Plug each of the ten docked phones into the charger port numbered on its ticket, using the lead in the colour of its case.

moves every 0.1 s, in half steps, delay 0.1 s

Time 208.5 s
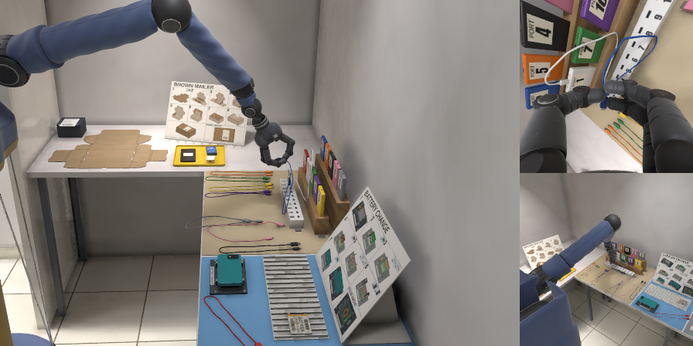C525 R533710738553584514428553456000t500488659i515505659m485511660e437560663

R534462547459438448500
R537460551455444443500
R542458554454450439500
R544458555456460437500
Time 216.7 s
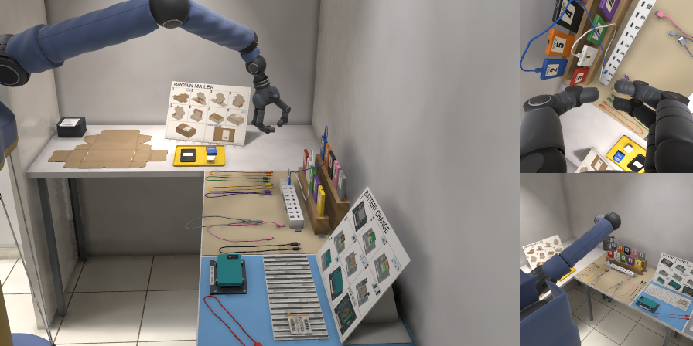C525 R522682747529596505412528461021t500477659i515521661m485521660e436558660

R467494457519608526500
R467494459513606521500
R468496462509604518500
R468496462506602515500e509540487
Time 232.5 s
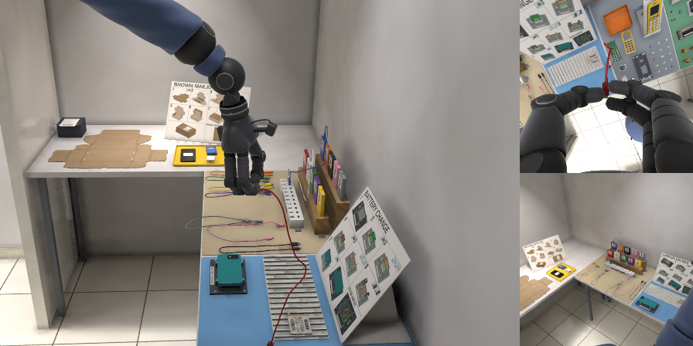C525 R503636527522597501471508405004t500485660i515512659m485510660e394496478

R487428540485434496500t500508495m500496499e505510476
R488438542489456497500e513512487
R489450540e520516491
R491464531e522518497
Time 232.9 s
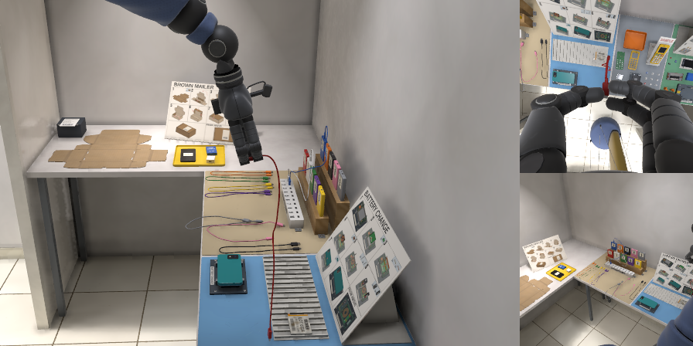C525 R501622535526597502517498402004t500485660i515512659m485510660e391495472

R493474522e521518501
R495482512e517514504
Re514510507
hold
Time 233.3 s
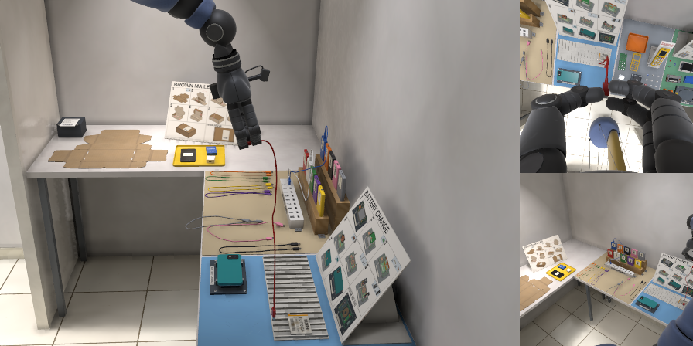C525 R500616541526597502518497402004t500485660i515512659m485510660e393497470

hold
hold
hold
hold
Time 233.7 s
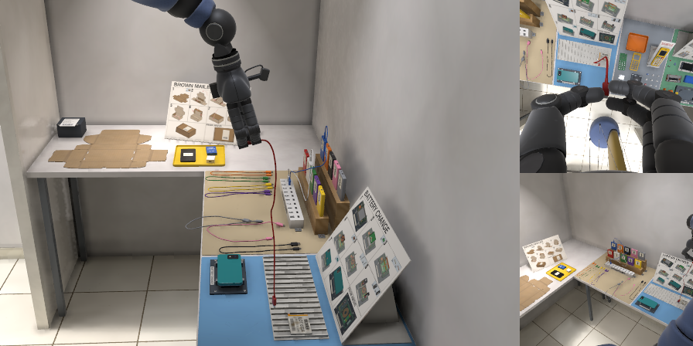C525 R500616541526597502518497402004t500485660i515512659m485510660e393497470

hold
R497496497500498500500 B501500500
B504500500
B508500500
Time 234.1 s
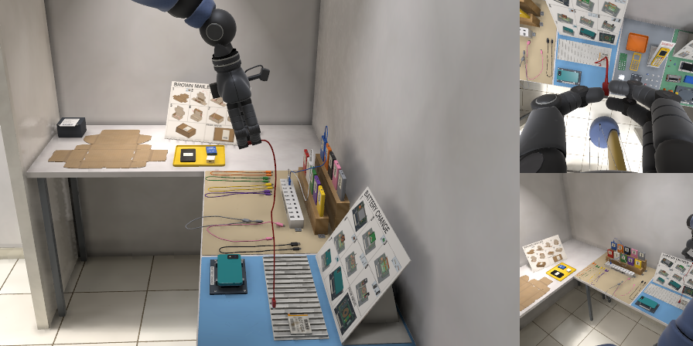C525 R500616541525597502519497402004t500485660i515512659m485510660e393497470

R497498503 B513500500
B519500500
B523500500
B527500500
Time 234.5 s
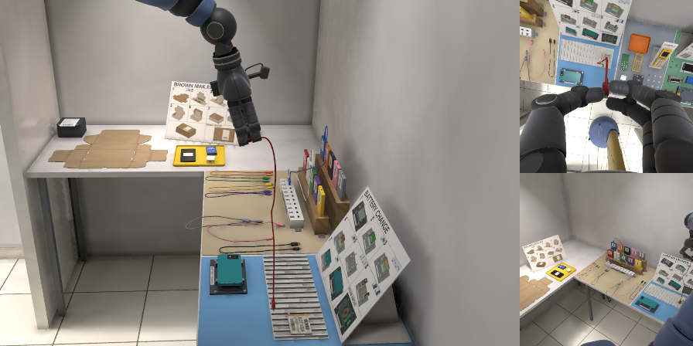C525 R500616546525597502519498402004t500485660i515512659m485510660e393497476

B532500500
B537500500
B541499500
B544499500
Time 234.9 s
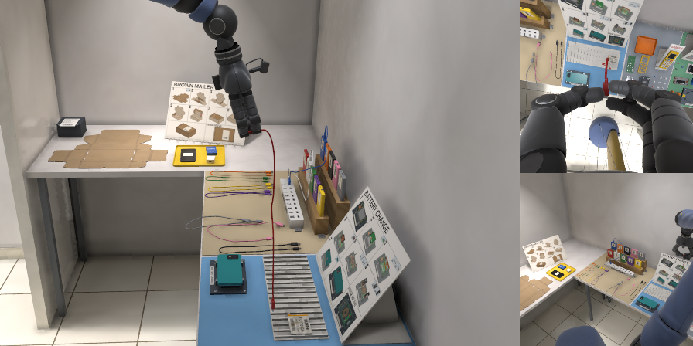C525 R500616560525597502519497402004t500485660i515512659m485510660e393497489

B547500501
B551500501
B554500500
B556500500
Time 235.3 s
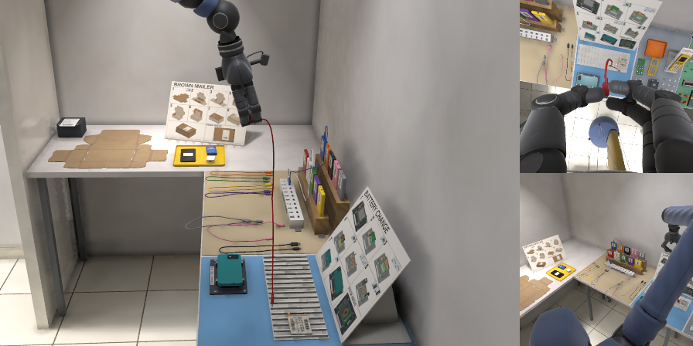C525 R500616581525597502519497402004t500485660i515512659m485510660e393497510

B559499500
B561499500
B562500500
B564500501
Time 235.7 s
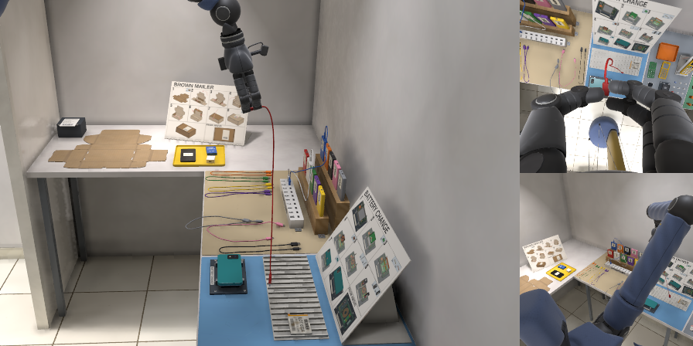C525 R500616606525597502519497402004t500485660i515512659m485510660e393497536

B565500501
B565500500
B566500500
B565499500
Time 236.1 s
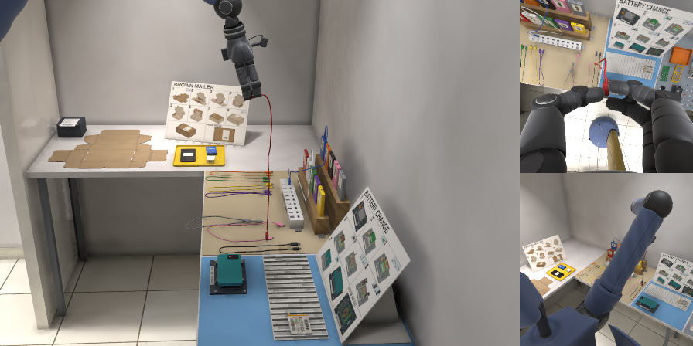C525 R500616635525597502519497402004t500485660i515512659m485510660e393497564

B564499500
B564500501
B563500501
B561500500
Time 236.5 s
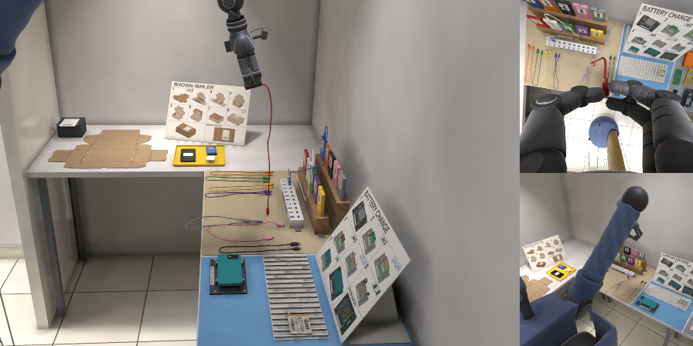C525 R501616663525597502519497402004t500485660i515512659m485510660e393497593

B559500500
B557499500
B554499500
B551500500
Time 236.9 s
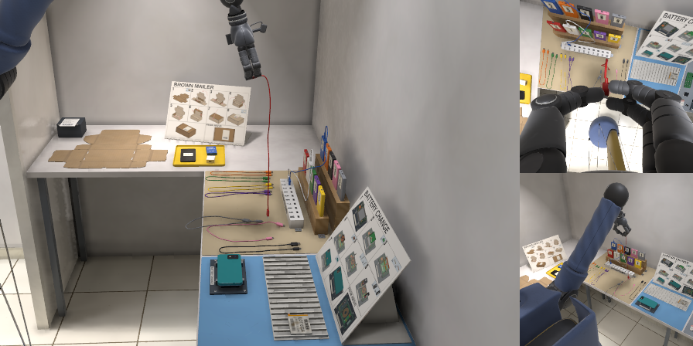C525 R500616690526597502519497402004t500485660i515512659m485510660e393497618

B547500501
B544500501
B540500500
B536500500
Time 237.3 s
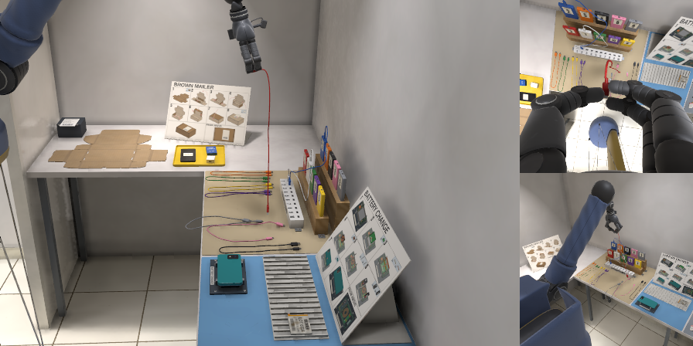C525 R500616709525597502519497402004t500485660i515512659m485510660e393497640

B532500500
Rt500508494 B528500500
B524499500
B519499500
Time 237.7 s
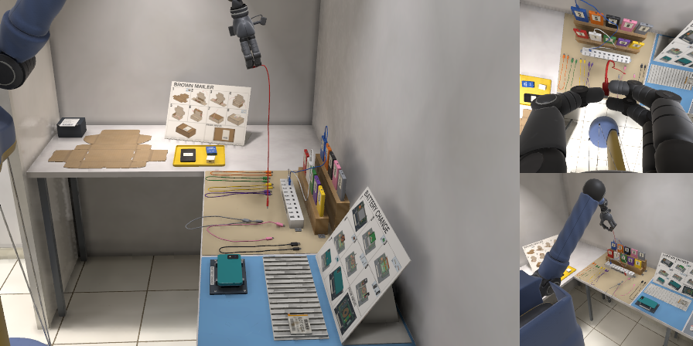C525 R500616725525597502519497402004t500485660i515512659m485510660e393497654

B514500500
B509500500
hold
hold
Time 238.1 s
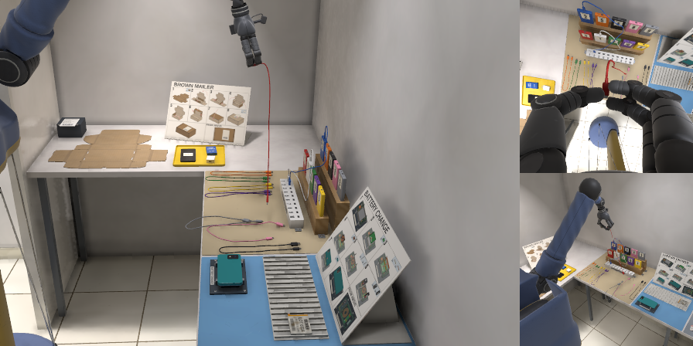C525 R500616732525597502519497402004t500485659i515512659m485510660e393497660

hold
hold
hold
hold
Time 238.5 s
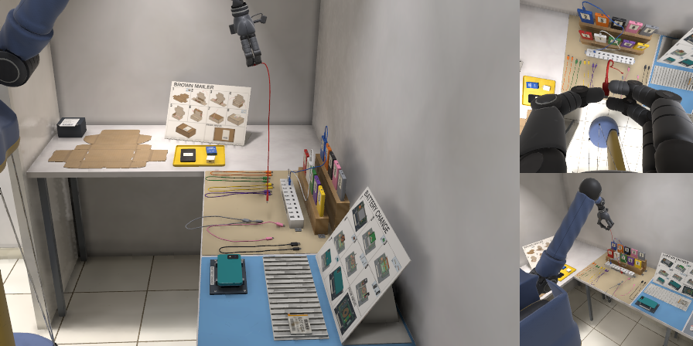C525 R500616732525597502519497402004t500485659i515512659m485510660e393497661

hold
hold
hold
hold
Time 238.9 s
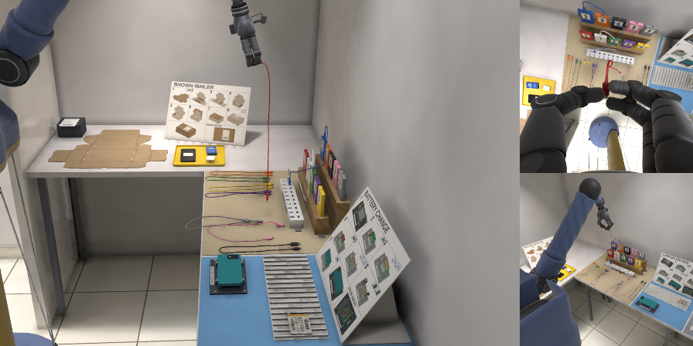C525 R500616732525597502519497402004t500485659i515512659m485510660e393497661

R497496497
hold
hold
hold
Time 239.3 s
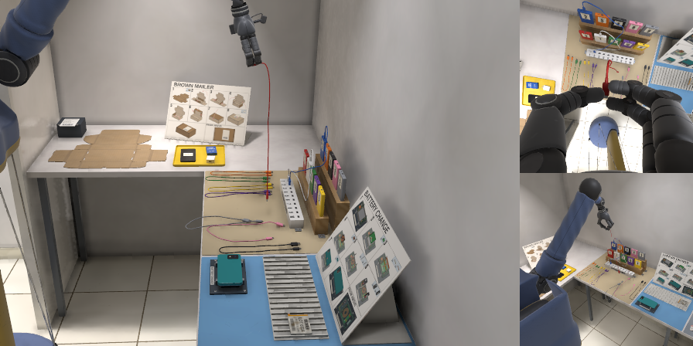C525 R500616732525597502519497402004t500485659i515512659m485510660e393497661

hold
hold
hold
hold
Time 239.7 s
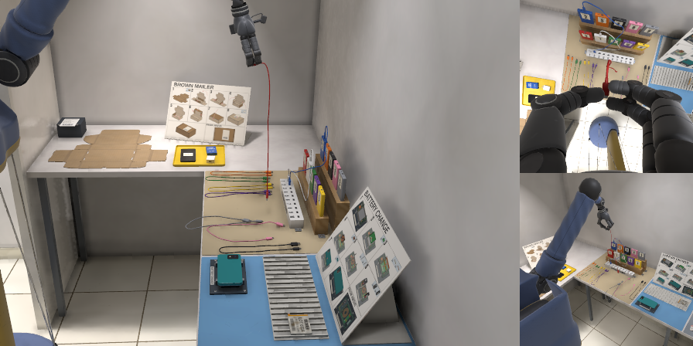C525 R500616732525597502519497402004t500485659i515512659m485510660e393497661

hold
hold
hold
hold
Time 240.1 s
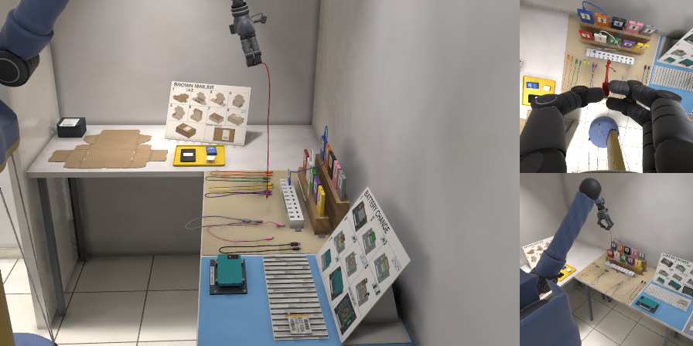C525 R500616732525597502519497402004t500485659i515512659m485510660e393497661

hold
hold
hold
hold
